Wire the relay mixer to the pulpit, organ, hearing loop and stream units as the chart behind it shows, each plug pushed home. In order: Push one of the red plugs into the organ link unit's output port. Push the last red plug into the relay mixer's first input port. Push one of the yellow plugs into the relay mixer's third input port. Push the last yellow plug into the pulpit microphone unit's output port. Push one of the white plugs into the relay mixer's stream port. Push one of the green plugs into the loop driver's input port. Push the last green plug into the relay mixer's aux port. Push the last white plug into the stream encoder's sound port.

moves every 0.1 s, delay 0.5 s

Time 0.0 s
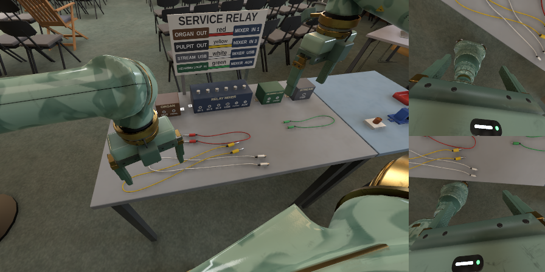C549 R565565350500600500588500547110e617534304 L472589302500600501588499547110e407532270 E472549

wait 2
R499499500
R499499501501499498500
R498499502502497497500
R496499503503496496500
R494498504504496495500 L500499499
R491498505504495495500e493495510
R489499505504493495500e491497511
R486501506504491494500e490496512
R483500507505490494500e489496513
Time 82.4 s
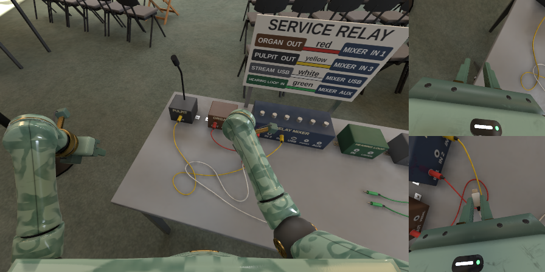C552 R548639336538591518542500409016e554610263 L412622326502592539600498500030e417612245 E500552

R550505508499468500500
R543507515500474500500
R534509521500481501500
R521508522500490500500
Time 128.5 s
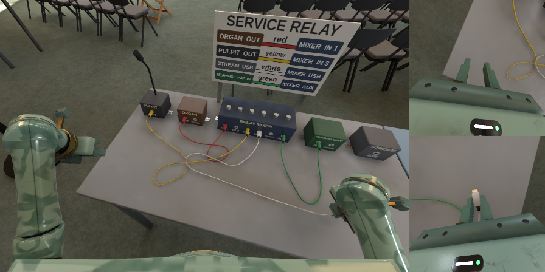C552 R612641287542590509523499403016e600602212 L412622326502592539600498500030e417612245 E500552

R549500535501468501500
R548501535501470501500
R542502534501476500500e507494539
R533504532500483499500
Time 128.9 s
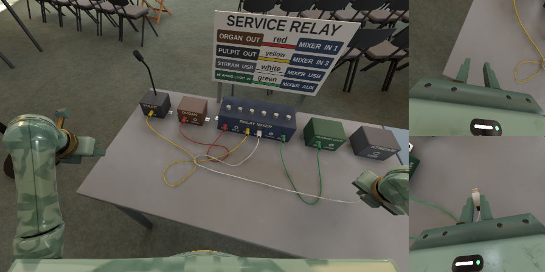C552 R634641302531591527567499426016e621585216 L412622326502592539600498500030e417612245 E500552

R520507526500491499500
R509508521
R503507514
R501504507
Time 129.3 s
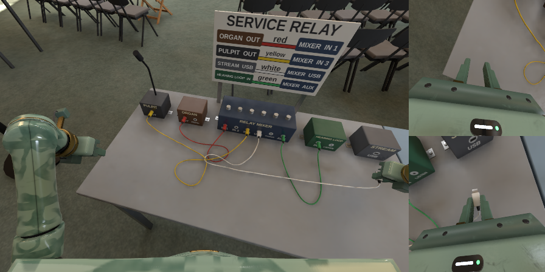C552 R655642318515591539593500464016e628577231 L412622326501592539600498500030e417612245 E500552

R500501502
hold
hold
hold
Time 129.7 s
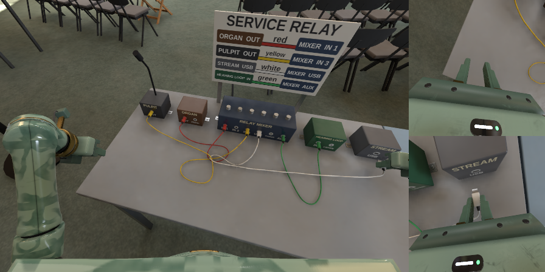C552 R662645329511591541597500475016e625580243 L412622326501592539600498500030e417612245 E500552

R500500500
hold
hold
hold
R502500501
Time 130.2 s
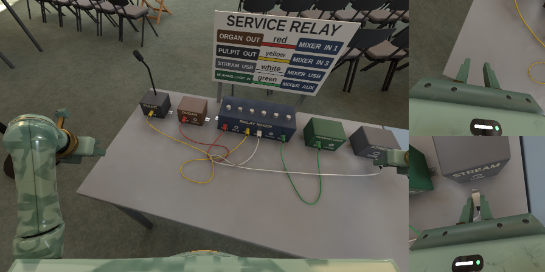C552 R663645330511591541597500475016e625581244 L412622326501592539600498500030e417612245 E500552

R504500503
R504500503
R504500503
R505500503500501500500
R505500503
R504500503
R503499504
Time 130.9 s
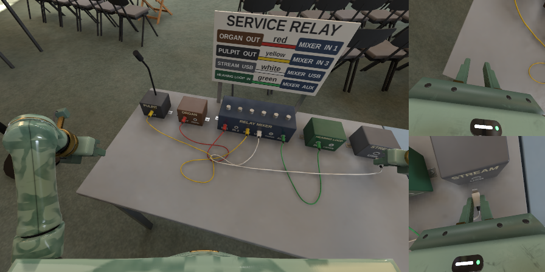C552 R664645331511591541597500475016e624581246 L412622326501592539600498500030e417612245 E500552

R502499504
R502499505
R502500505
R501500505
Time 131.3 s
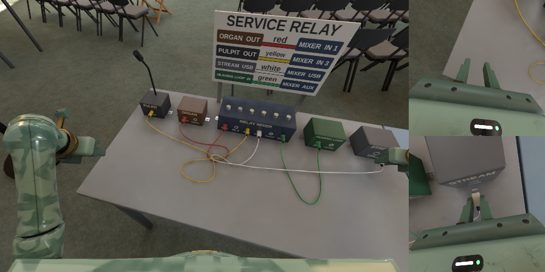C552 R666646333511591541597500474016e624581250 L412622326501592539600498500030e417612245 E500552

R501500505
R502499505
R502499506
R502499508
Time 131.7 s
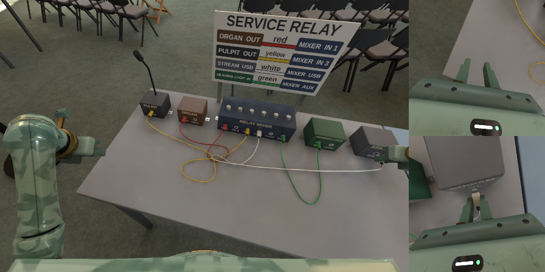C552 R667646335511591541597500474016e623581253 L412622326501592539600498500030e417612245 E500552

R503500509
R504500511
R505500513
R505500513
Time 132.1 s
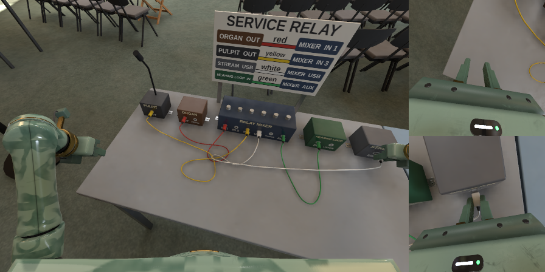C552 R667646337511591540597500475016e622580257 L412622327502592540600498500030e417612246 E500552

R505500515
R505499515
R501502502500500500500
hold
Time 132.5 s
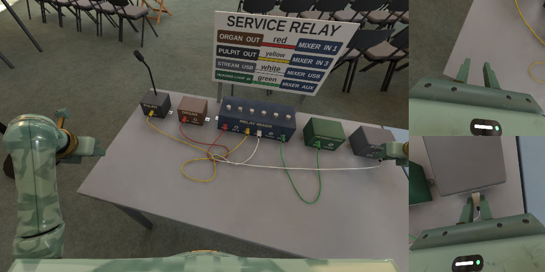C552 R668646339510592538597500475016e621580261 L412622327502592540600498500030e418612246 E500552

R501502502
hold
hold
hold
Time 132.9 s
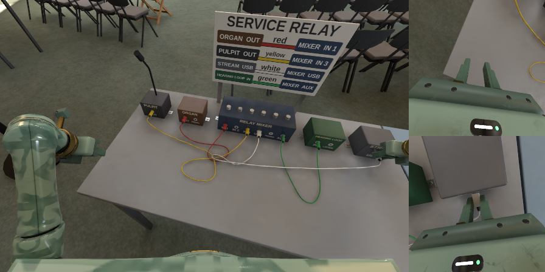C552 R668646339510592537597500475016e621579262 L412622327502592540600498500030e417612246 E500552

R500502502
hold
R500502501
hold
hold
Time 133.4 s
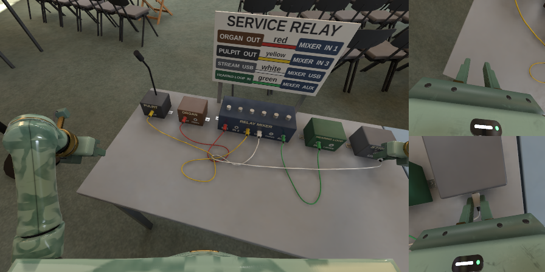C552 R668646338510592538597500475016e621579261 L412622327502592540600498500030e417612246 E500552

hold
R500501501501500500500
R501501503
R502501505
R502501507
R503501509
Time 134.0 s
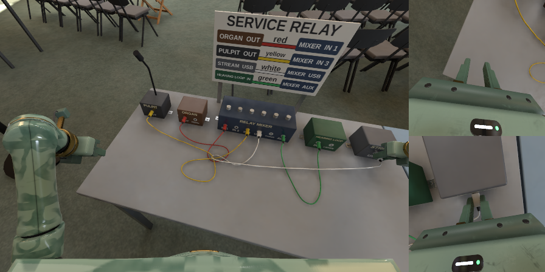C552 R668646338510592538597500475016e621579260 L412622327502592539600498500030e417612245 E500552

R504501511
R505501513502501499500
R506501515
R506501517
